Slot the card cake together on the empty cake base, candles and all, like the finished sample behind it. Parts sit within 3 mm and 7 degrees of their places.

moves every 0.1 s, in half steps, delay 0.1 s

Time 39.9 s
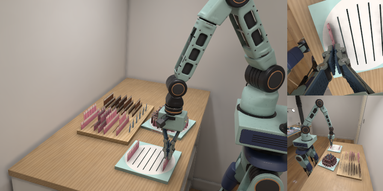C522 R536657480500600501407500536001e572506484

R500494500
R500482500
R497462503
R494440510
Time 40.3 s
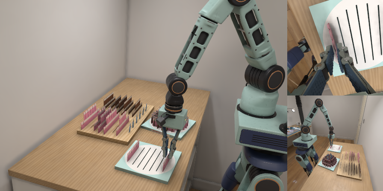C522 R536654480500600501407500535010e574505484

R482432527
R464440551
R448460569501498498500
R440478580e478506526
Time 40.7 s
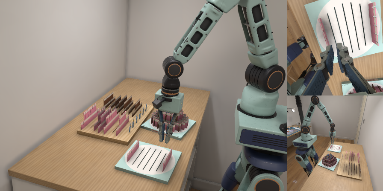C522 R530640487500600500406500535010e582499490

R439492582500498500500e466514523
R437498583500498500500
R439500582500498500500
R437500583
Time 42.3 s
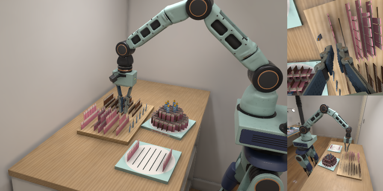C522 R488641543501600500405501531010e554520515

hold
R499504502
R497510503
R496520502
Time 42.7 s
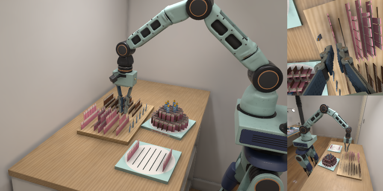C522 R488642543500600500405500531010e554520515

R497526500
R500522500
R503516500
hold
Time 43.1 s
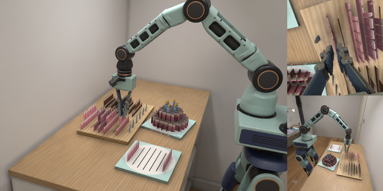C522 R488646543501600500405501531010e552523516

hold
hold
R500500500500500500490
hold
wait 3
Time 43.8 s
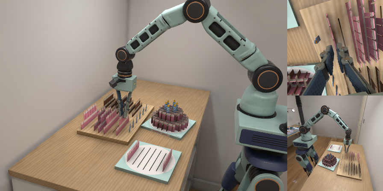C522 R488647543500600500405501531010e552523516

hold
hold
hold
R500486500
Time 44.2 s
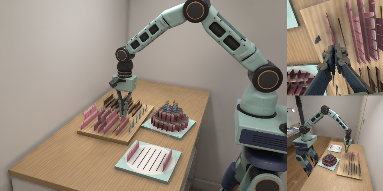C522 R488647543501600500405501531001e552523516

R500468500
R500440500
R501416498
R504400493
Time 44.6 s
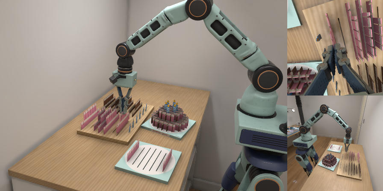C522 R488640543500600500405500531001e555520515

R509404481
R521430449
R531462416500502500500e544460453
R539484398e542464449
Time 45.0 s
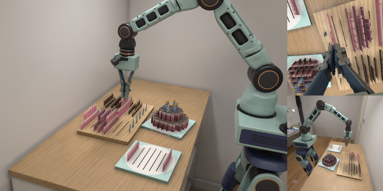C522 R490621538500600500405500531001e564510512

R540494397500504500500e540470455
R540500397
R540504397498502499500
R540510397498502499500
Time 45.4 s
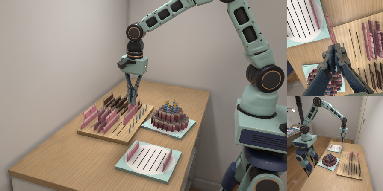C522 R499619516499600501406499533001e573503501

R536522401
R529542419498502499500
R522558442
R513554467
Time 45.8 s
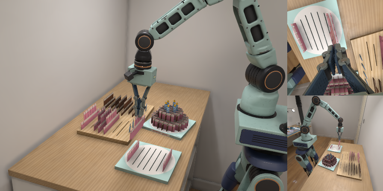C522 R507626494500600501406500534001e576502494

R506536484499502502500
R501518496
hold
hold
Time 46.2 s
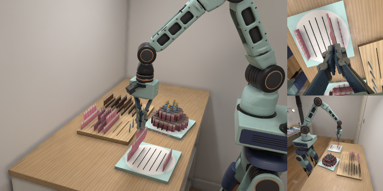C522 R509633491499600500406500535001e574503493

R500498500
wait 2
R498508499
R497520497501500498500
R500534497
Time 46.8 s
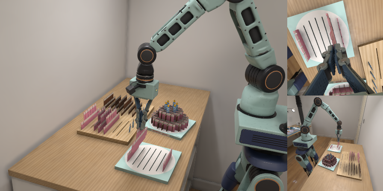C522 R508633490499600500406499535001e574503493

R501544498500500497500
R500540500
R500526500
R500512500
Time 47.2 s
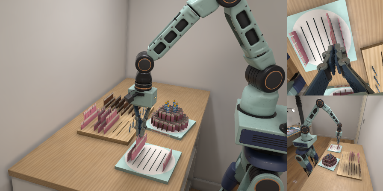C522 R508642490501600500407501535001e568508492

hold
R500500500
hold
hold
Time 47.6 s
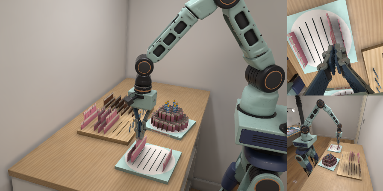C522 R508643490501600500407501535001e568508492

R500504500
R500508500
R500510500
R500508500
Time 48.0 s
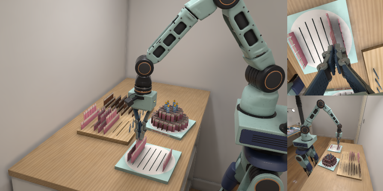C522 R508644490501600500406501535001e567508491

R500508500
R500510500
R500510500e494506492
R500508500
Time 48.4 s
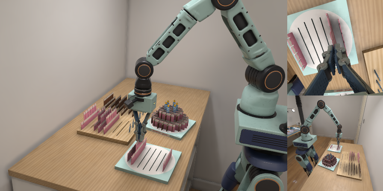C522 R508646490501600500407501535001e566510491

R500504500
hold
hold
hold
R500500500500500500510
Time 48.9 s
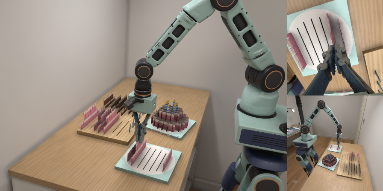C522 R508647490501600500407501535001e565510490

R500500500500500500504
R500498500
R500488500
R497474503
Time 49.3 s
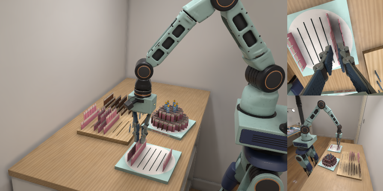C522 R508647490501600500407501535010e565510490

R487458521500498500500
R476450543
R462462568500498500500
R450480587
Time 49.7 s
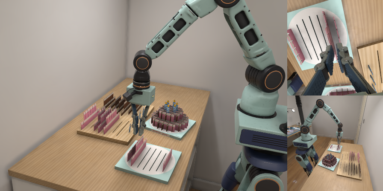C522 R506638495501600500406501535010e568507493

R447496594500498500500
R445498596500498500500
R447500594502496501500
R445500596
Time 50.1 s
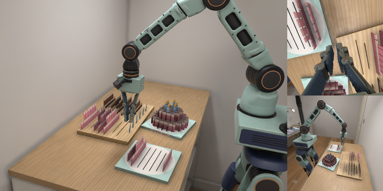C522 R494636514501600500406501533010e562511502

R447504594
R447506594500498500500e462546541
R452514585
R455520575500498503500
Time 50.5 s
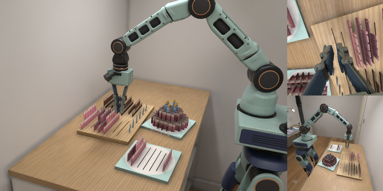C522 R483636534501600500405501531010e554520512

R469520553
R482518532
R494510510
hold
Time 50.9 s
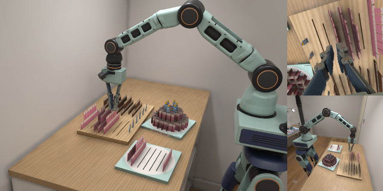C522 R475641547501600499405501530010e548529519

hold
R500500500
hold
R496502502
